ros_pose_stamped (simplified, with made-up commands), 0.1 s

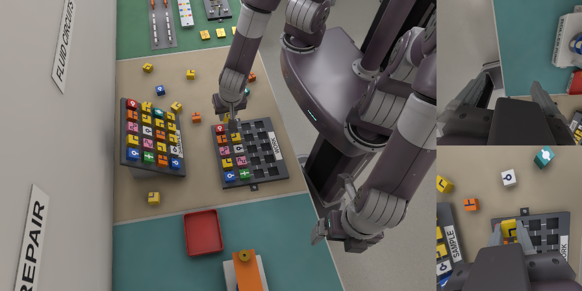R 349 -89 79, -2 -26 -96, -99 10 -1, 29. L 266 400 167, -1 -1 -100, 91 -42 0, 94. Base. Camera 572 498 868, -17 -52 -84, -94 34 -2
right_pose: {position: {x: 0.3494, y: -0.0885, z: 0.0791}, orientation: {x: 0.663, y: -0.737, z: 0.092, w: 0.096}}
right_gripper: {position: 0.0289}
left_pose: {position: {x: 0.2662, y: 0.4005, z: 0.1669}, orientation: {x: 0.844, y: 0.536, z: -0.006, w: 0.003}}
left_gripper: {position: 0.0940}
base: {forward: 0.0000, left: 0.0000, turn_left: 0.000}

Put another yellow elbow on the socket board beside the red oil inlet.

right_pose: {position: {x: 0.3339, y: -0.0699, z: 0.0656}, orientation: {x: 0.638, y: -0.759, z: 0.084, w: 0.099}}
right_gripper: {position: 0.0003}
left_pose: {position: {x: 0.2661, y: 0.4007, z: 0.1669}, orientation: {x: 0.844, y: 0.536, z: -0.006, w: 0.003}}
base: {forward: -0.0001, left: -0.0001, turn_left: 0.000}
